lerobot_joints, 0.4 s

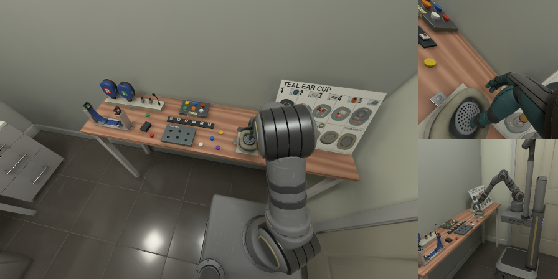R joints -37 30 -32 119 103 7 -86, 515 63 834, 0 0 -100, 100 0 0, 66, tips 12 0 105, 21 79 106, 6 78 106. Torso joints 516. Base. Camera 9 172 1475, 54 11 -83, 19 -98 0
{"j1.pos": -36.8, "j2.pos": 30.1, "j3.pos": -31.5, "j4.pos": 118.6, "j5.pos": 102.6, "j6.pos": 7.0, "j7.pos": -86.5, "grip.pos": 82, "thumb_x.pos": 12.3, "thumb_y.pos": -0.3, "thumb_z.pos": 105.1, "index_x.pos": 20.6, "index_y.pos": 78.7, "index_z.pos": 105.9, "middle_x.pos": 5.8, "middle_y.pos": 78.2, "middle_z.pos": 105.7, "t1.pos": 515.6, "forward.pos": 0.0, "left.pos": 0.0, "turn_left.pos": 0.0}

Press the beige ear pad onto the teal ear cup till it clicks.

{"j1.pos": -47.9, "j2.pos": 29.0, "j3.pos": -41.8, "j4.pos": 125.6, "j5.pos": 117.5, "j6.pos": 10.4, "j7.pos": -98.6, "grip.pos": 97, "thumb_x.pos": 12.4, "thumb_y.pos": -5.6, "thumb_z.pos": 104.7, "index_x.pos": 20.5, "index_y.pos": 83.8, "index_z.pos": 105.7, "middle_x.pos": 5.8, "middle_y.pos": 84.9, "middle_z.pos": 105.5, "t1.pos": 515.9, "forward.pos": 0.0, "left.pos": -0.1, "turn_left.pos": 0.0}
